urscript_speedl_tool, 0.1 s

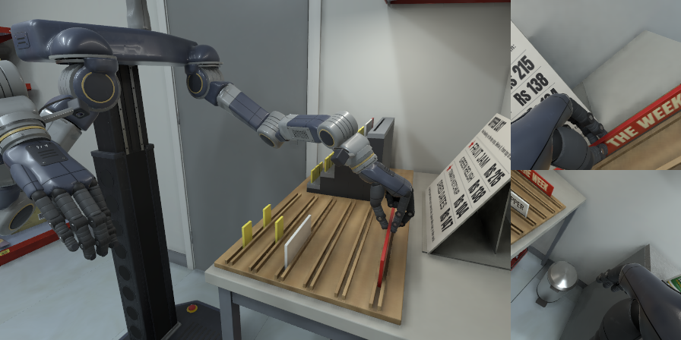R -259 203 382, 0 100 0, 88 0 -47, 96, tips 15 -12 123, 21 106 124, 4 106 125, -13 107 122, -28 104 102. L 285 310 580, 7 100 -3, -88 7 48, 2, tips 15 -36 124, 24 -53 126, 6 -54 125, -10 -40 65, -22 -40 58. Base. Camera 378, -1 29 96, 100 3 0

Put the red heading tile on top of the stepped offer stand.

speedl(in_tool([0.000, 0.000, 0.000, 0.00, 0.00, 0.00]), a=5) # right
rq_move(0) # right
set_thumb([0.000, 0.000, 0.000]) # right
set_index([0.000, 0.000, 0.000]) # right
set_middle([0.000, 0.000, 0.000]) # right
set_ring([0.000, 0.000, 0.000]) # right
set_little([0.000, 0.000, 0.000]) # right
speedl(in_tool([-0.001, 0.000, -0.111, 0.00, 0.00, 0.00]), a=5) # left
rq_move(255) # left
set_thumb([0.000, 0.000, 0.000]) # left
set_index([-0.002, 0.013, 0.001]) # left
set_middle([0.001, 0.018, -0.006]) # left
set_ring([0.000, 0.000, -0.013]) # left
set_little([0.000, 0.000, 0.000]) # left
set_base([0.000, 0.000, 0.00])
